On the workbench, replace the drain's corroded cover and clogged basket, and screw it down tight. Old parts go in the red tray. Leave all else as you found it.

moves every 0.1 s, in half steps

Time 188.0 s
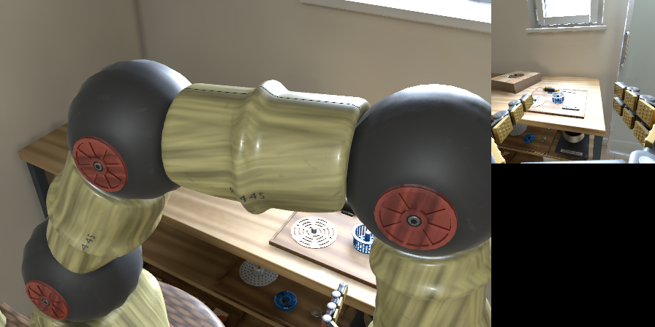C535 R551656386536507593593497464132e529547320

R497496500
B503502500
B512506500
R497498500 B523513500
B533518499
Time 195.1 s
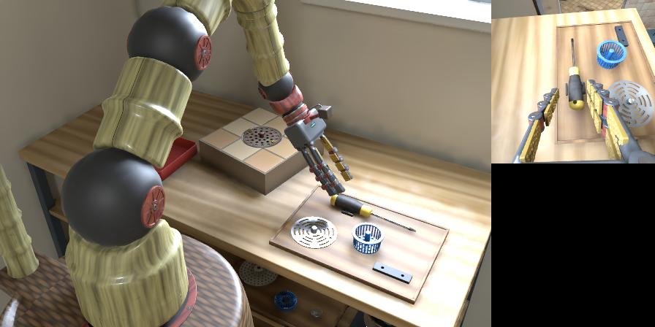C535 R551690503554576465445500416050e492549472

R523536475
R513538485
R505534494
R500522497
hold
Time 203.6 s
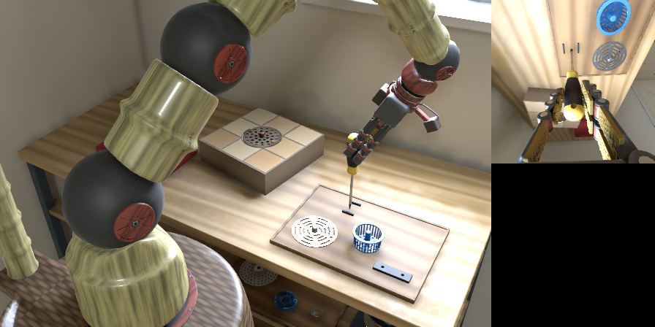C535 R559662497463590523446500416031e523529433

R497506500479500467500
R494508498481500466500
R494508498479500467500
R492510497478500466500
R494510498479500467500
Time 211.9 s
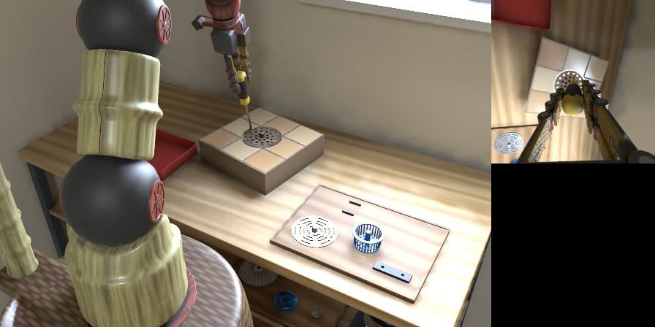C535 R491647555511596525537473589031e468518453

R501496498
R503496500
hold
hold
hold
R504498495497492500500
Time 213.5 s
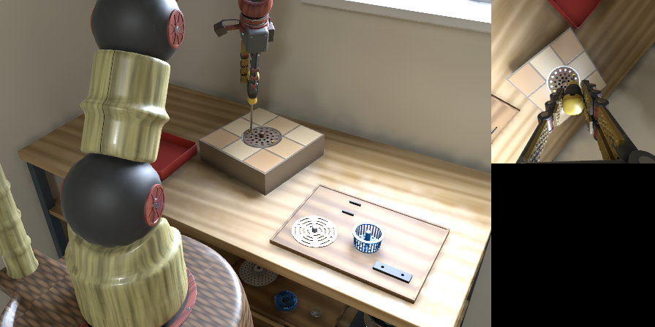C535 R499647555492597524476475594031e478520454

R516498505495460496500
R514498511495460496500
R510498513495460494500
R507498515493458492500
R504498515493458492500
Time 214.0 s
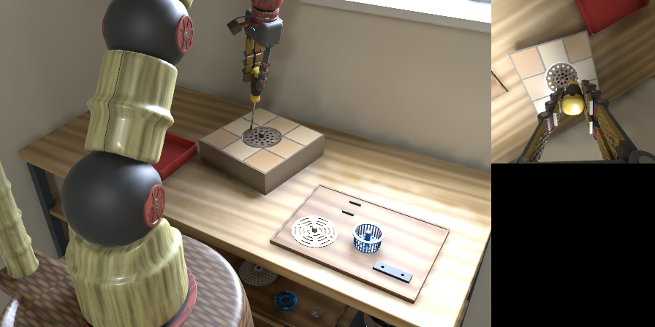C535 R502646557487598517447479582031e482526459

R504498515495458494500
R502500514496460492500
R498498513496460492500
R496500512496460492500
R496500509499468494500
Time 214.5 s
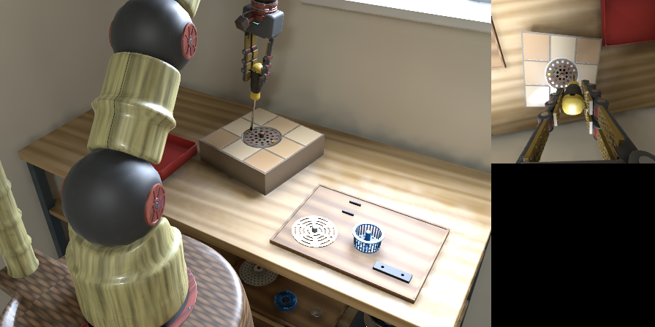C535 R502646562488599506420487559031e481534466

R499502502501482496500
hold
hold
R501502498
R496500502501494496500
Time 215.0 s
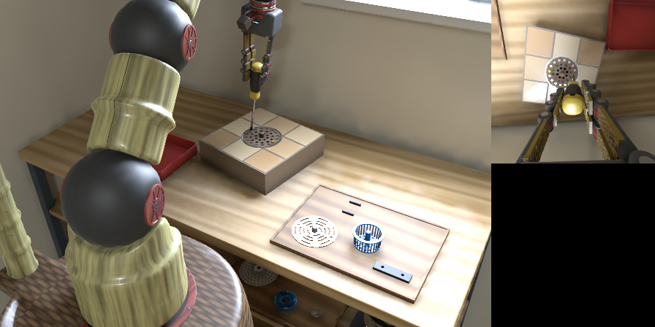C535 R502646563490599504414489549031e481535467

R485500507498480489500
R477500511496466482500
R474500511496454482500
R482500507497436488500
R496502502501412496500
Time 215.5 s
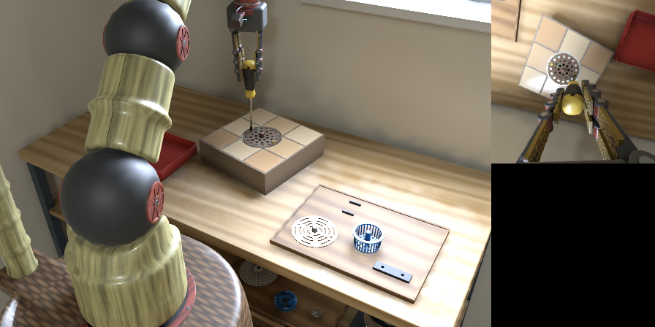C535 R497645566502600498402502518031e475537471

R507502498502394501500
R508502499502386501500
R507502500501386498500
R503502502500386497500
R502502504500386497500
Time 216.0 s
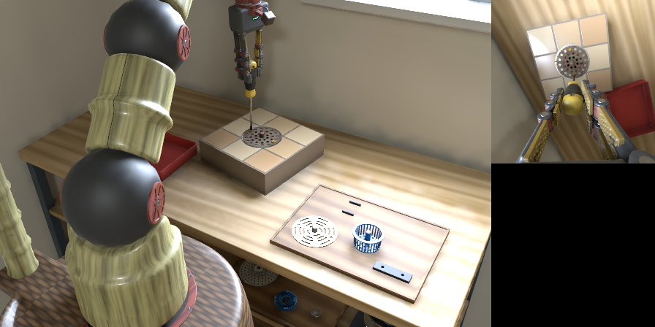C535 R499645566501600500423501437031e476537470

R502502504501384498500
R502502504501384498500
R502502504501386498500
R500502503501386498500
R498500503501386498500
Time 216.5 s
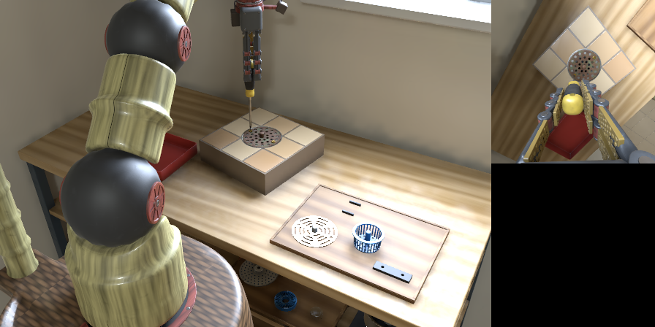C535 R499645568500600501512501401031e476539471

R496500502502384497500
R494500501502384497500
R497502500502410497500
R498502499501452498500
hold
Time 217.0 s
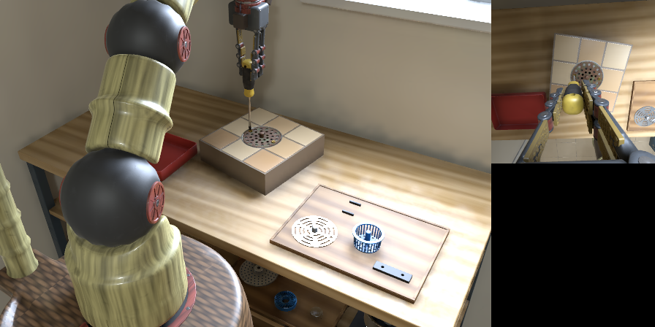C535 R498645569499600500586501448031e476540472

hold
hold
R501494496
R501484496501504498500
R506468489503518500500
R509454482503536500500
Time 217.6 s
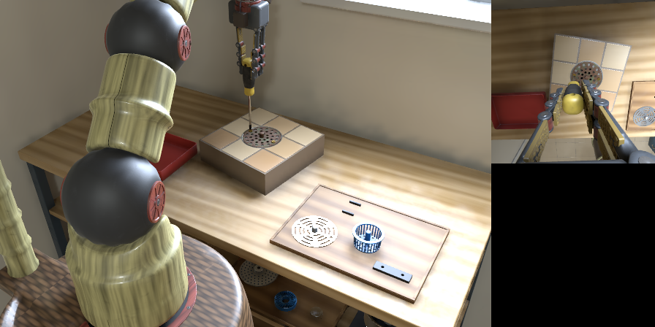C535 R498644569499600501585501447031e476538470

R513462470504566501500
R513480465504590501500
R516494465504602501500
R517496470505606504500
R513496472506606505500
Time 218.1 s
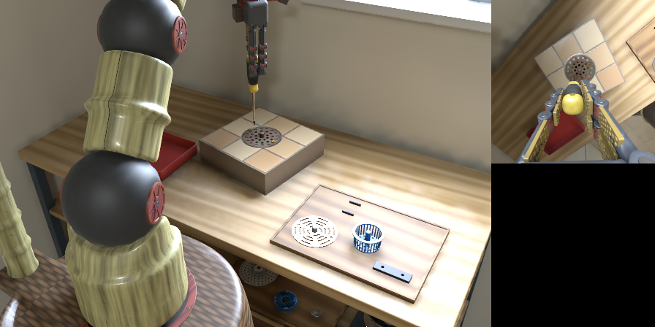C535 R501639562501600505532504405031e476529463

R511496471506606505500
R511492471506604505500
R511494471507606508500
R511496476508606509500
R512496477508606509500
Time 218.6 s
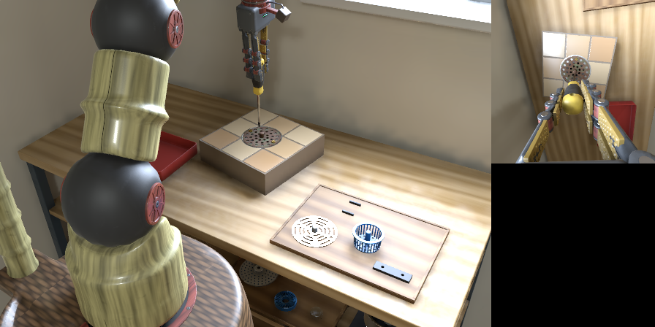C535 R504639556503599510435510424031e476523457

R512496474507604510500
R512494474509604512500
R512496474510604513500
R511496476510604513500
R511496476511604516500
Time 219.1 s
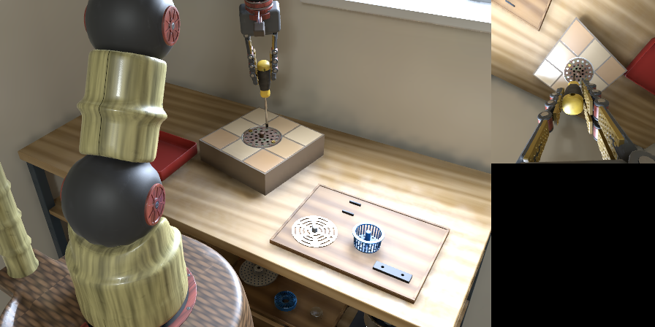C535 R507639550505599514400506498031e476518451

R511494476511604516500
R513496472511604516500
R513498472513604517500
R513498472514604518500
R513498470513604520500
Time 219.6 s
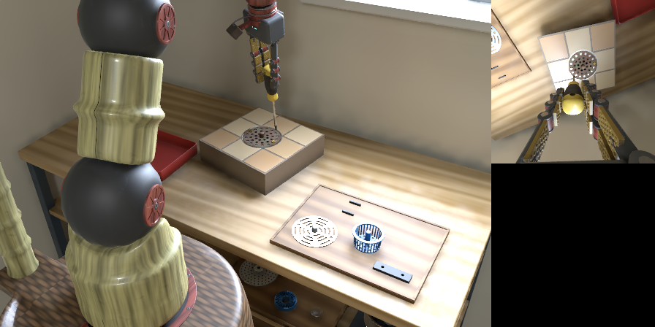C535 R510639544508598520446487583031e477514445

R514500468512604521500
R515504469513602522500
R513516472513594520500
R511524476513580517500
R505518484507548510500
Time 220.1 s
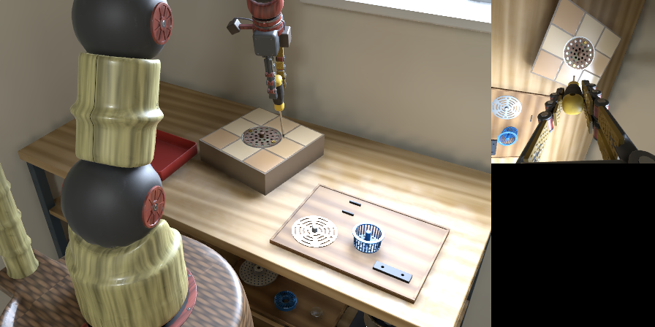C535 R513642538509597523523475594031e477513441

hold
R501498496500504500500
hold
R500496497
R498496499
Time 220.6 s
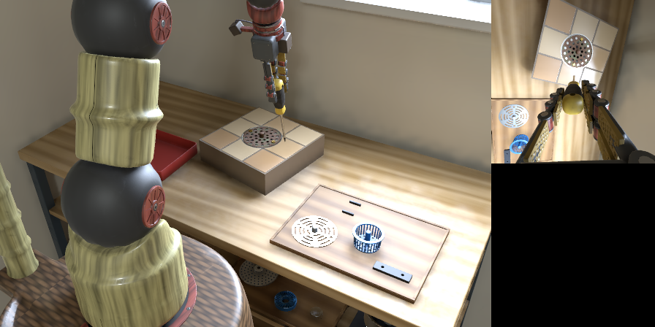C535 R513644537510597524537474589031e477513441

R489498504502500501500
R479500512
R473502517502500501500
R473502520502498501500
R480504513
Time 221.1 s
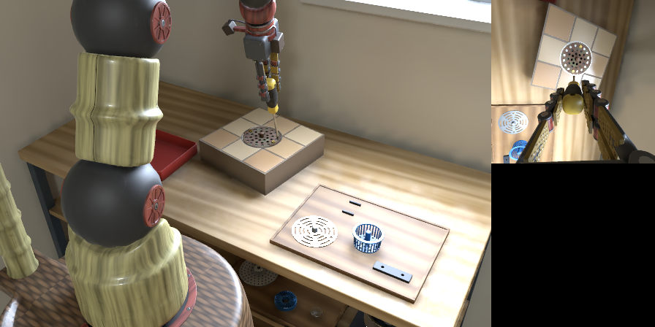C535 R509645540509597524537474589031e476514444

R488502506
R496500499502500501500
hold
R501496496
hold
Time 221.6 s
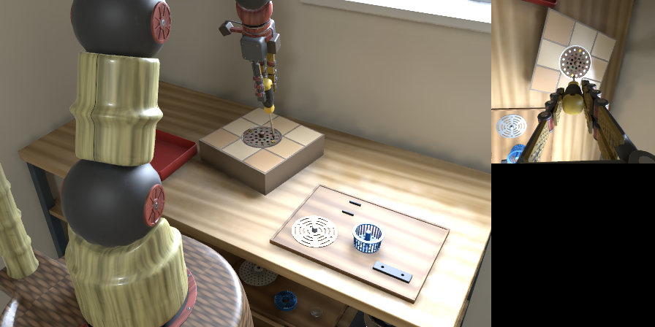C535 R507646542508596525537474589031e476514444

hold
R501496498
R502496501
R503498500
R501500498
R501502496
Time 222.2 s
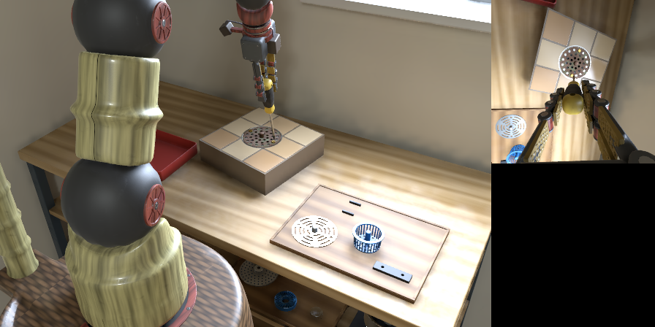C535 R507647542508596525537474589031e476515445

R501502496
R501504496
R500496497
hold
hold
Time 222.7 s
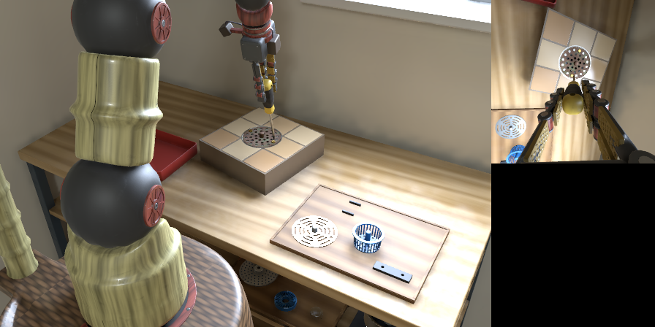C535 R507647542508596525537474589031e476515445

hold
R501496496
hold
R501496496
R500498493
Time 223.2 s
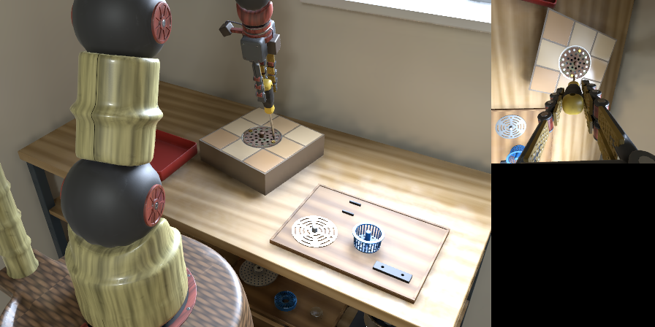C535 R507647542508596525537474589031e476515445

R498498489
R497498488
R496498489
R499500492
R499500492497500500500
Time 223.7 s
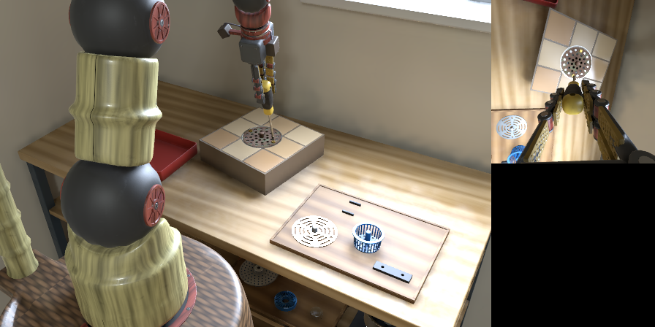C535 R506647541509596526537473589031e475514444

hold
hold
R502498497
R503498500
hold
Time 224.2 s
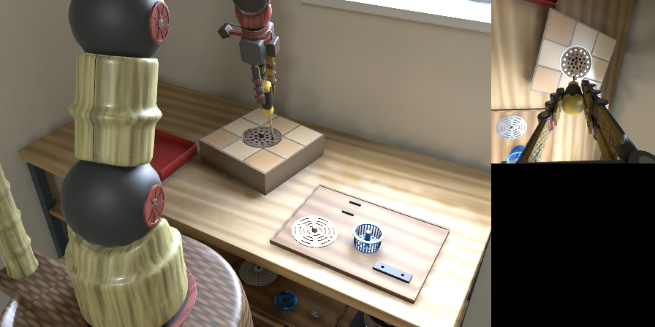C535 R506647541508596526537472589031e475514444

hold
hold
R504498495497494500500
R510498493497478500500
R516498492497466500500
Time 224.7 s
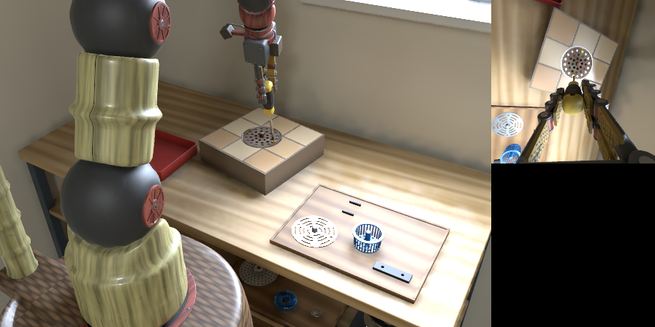C535 R507647540505596527528473592031e476514443

R519498491496460499500
R519498494497460498500
R519498494497458498500
R519500494497458498500
R520500497497458498500
